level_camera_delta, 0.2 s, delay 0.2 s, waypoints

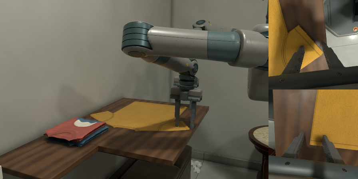R 278 389 1371, -2 100 1, -90 -3 43, 55. L 220 389 1076, -2 100 1, 90 2 -43, 55. Base. Camera 403, 0 21 98, 100 1 0

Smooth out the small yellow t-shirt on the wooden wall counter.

R494503503500500499487 L494502503500500500487 B500500500
